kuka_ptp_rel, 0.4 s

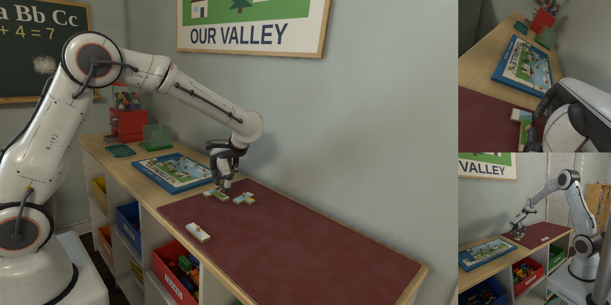R joints 12 21 97 21 75 -125, 616 25 40, 0 0 -100, 30 95 0, 8, tips 24 46 154, 25 88 156, 9 61 105, -14 57 94, -30 55 85. Torso joints 355. Base. Camera 50 -639 479, 63 70 -33, 75 -65 5

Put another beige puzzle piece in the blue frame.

PTP_REL {A1 0.05, A2 1.00, A3 0.69, A4 1.07, A5 -1.51, A6 -0.75}
GRIP(7.6)
